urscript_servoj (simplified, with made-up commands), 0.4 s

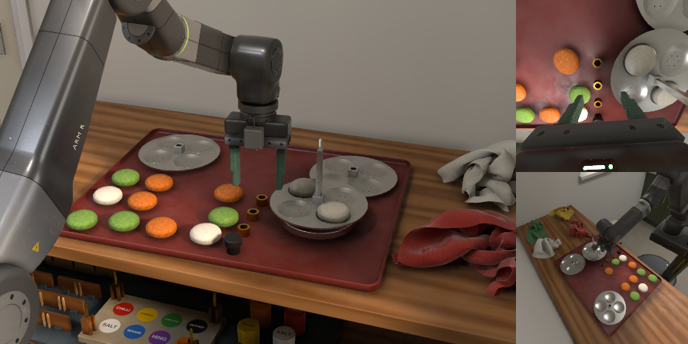R joints -77 53 63 -1 68 -12, 260 575 88, 1 -7 -100, 100 0 1, 69. Torso joints 474. Base. Camera 502 -521 702, -19 86 -47, 98 21 -1
servoj([-1.3501, 0.9271, 1.0931, -0.0219, 1.1859, -0.2145])
rq_move(95)
set_torso([0.474])
set_base([0.000, 0.000, 0.0000])

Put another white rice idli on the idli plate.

servoj([-1.3926, 0.8208, 1.3268, 0.0115, 1.0245, 0.3466])
set_base([0.000, 0.000, -0.0001])
